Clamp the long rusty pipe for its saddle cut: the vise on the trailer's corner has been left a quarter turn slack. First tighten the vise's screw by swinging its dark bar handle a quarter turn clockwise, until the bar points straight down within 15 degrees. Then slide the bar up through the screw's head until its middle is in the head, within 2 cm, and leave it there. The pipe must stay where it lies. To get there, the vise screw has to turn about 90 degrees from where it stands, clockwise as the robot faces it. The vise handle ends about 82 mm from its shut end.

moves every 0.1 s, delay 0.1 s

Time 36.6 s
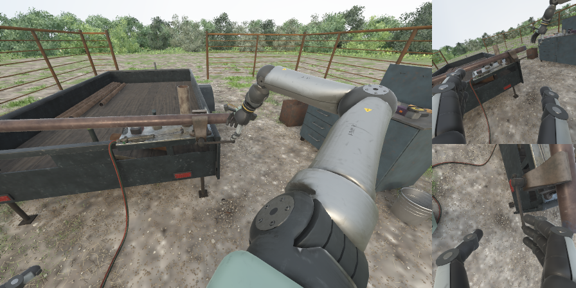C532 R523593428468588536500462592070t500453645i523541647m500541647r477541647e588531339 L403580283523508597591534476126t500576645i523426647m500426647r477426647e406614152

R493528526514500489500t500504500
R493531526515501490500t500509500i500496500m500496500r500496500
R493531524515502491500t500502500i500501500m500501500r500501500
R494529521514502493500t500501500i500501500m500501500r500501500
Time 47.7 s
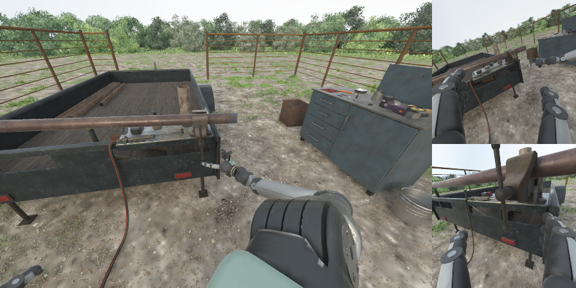C532 R500642436433509574574501567126t500424645i523574647m500574647r477574647e588603326 L403581283523508597591534476126t500576645i523426647m500426647r477426647e406614152

hold
hold
hold
hold
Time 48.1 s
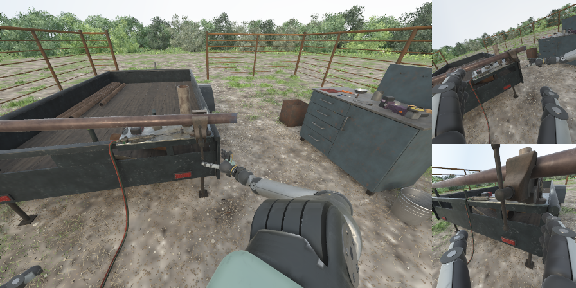C532 R500642436433509574574501567126t500424645i523574647m500574647r477574647e588603326 L403581283523508597591534476126t500576645i523426647m500426647r477426647e406614152

done
